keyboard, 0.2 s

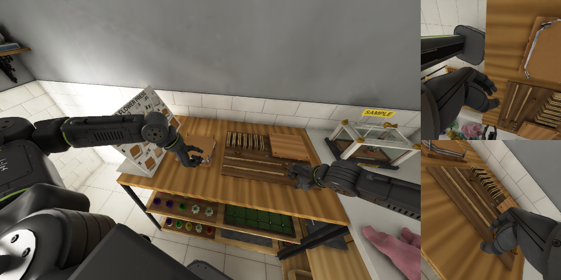R 320 492 287, 0 100 -2, -5 2 100, 16, tips 13 19 104, 13 59 105, 5 37 62, -9 34 55, -18 33 50. L -39 402 346, 78 44 45, 18 -84 51, 13, tips 13 -26 104, 20 -52 105, 5 -53 105, -8 -34 55, -18 -33 50. Base. Head 26 43. Camera 1401, 0 68 73, 100 0 0

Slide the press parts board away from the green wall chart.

R> a20 f16 w44 e6 x6 thumb -1 -4 0 index 0 4 1 ring 1 0 0
